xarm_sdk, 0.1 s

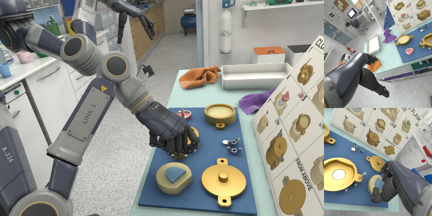R 460 -253 71, 0 1 -100, 79 -62 0, 29, tips 16 16 107, 16 77 107, 6 44 74, -10 40 66, -21 39 59. L 459 181 262, 0 0 -100, -98 17 0, 96, tips 15 12 123, 21 -106 124, 4 -106 125, -13 -107 122, -28 -104 102. Base. Camera 365 -688 433, 16 87 -47, 97 -24 -11
right.set_servo_cartesian([460.0, -253.0, 70.9, -179.9, -0.5, 51.8])
right.set_gripper_position(257)
right.move_thumb(16.0, 16.5, 107.0)
right.move_index(16.1, 77.3, 107.2)
right.move_middle(6.4, 43.7, 74.4)
right.move_ring(-10.0, 40.2, 66.0)
right.move_little(-21.3, 39.3, 59.5)
left.set_servo_cartesian([459.4, 181.2, 261.9, -180.0, -0.1, -100.0])
left.set_gripper_position(850)
left.move_thumb(15.1, 12.0, 123.1)
left.move_index(21.1, -105.7, 124.2)
left.move_middle(4.0, -106.2, 125.3)
left.move_ring(-12.6, -106.9, 121.5)
left.move_little(-28.2, -104.4, 102.2)
base.move(0.0, 0.0, 0.0)

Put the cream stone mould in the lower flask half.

right.set_servo_cartesian([454.6, -266.1, 64.2, -180.1, -0.1, 40.8])
right.set_gripper_position(268)
right.move_thumb(15.8, 14.9, 106.9)
right.move_index(16.1, 78.0, 107.1)
right.move_middle(6.4, 43.8, 74.7)
right.move_ring(-10.0, 40.2, 66.5)
right.move_little(-21.0, 39.3, 59.7)
left.set_servo_cartesian([459.5, 181.6, 261.9, -180.0, -0.1, -100.0])
base.move(0.1, 0.0, 0.0)
